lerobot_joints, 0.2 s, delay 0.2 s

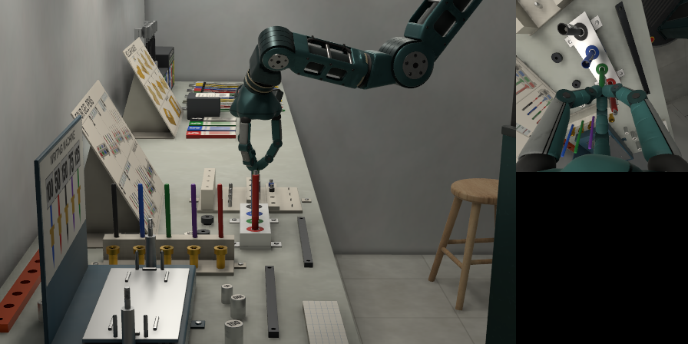R joints -80 31 74 -38 -92 -111, 232 468 155, 0 0 -100, -100 -8 0, 2, tips 0 -8 151, 7 4 151, -9 5 152. Torso joints 792. Base. Camera -1227 1226 564, 86 -45 -25, -46 -89 1
{"j1.pos": -80.0, "j2.pos": 31.3, "j3.pos": 73.6, "j4.pos": -38.4, "j5.pos": -92.4, "j6.pos": -110.6, "grip.pos": 1, "thumb_x.pos": 0.0, "thumb_y.pos": -8.2, "thumb_z.pos": 151.2, "index_x.pos": 7.5, "index_y.pos": 4.3, "index_z.pos": 151.4, "middle_x.pos": -9.1, "middle_y.pos": 5.3, "middle_z.pos": 151.5, "t1.pos": 791.5, "forward.pos": 0.0, "left.pos": 0.0, "turn_left.pos": 0.0}

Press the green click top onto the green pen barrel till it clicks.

{"j1.pos": -80.0, "j2.pos": 31.1, "j3.pos": 73.8, "j4.pos": -38.5, "j5.pos": -92.3, "j6.pos": -110.5, "grip.pos": 2, "thumb_x.pos": 0.0, "thumb_y.pos": -9.6, "thumb_z.pos": 151.4, "index_x.pos": 8.6, "index_y.pos": 4.9, "index_z.pos": 151.4, "middle_x.pos": -10.3, "middle_y.pos": 5.3, "middle_z.pos": 151.5, "t1.pos": 791.8, "forward.pos": 0.2, "left.pos": 0.0, "turn_left.pos": 0.0}
